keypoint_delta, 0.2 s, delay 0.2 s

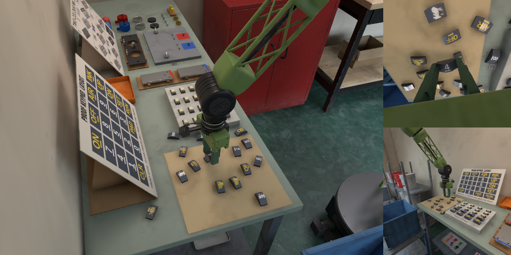R 55 710 589, 0 100 0, -42 0 91, 40. Base. Camera 1613, 0 70 71, 100 0 0

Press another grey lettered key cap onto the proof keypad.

R496492596492500508507500493 B500500500
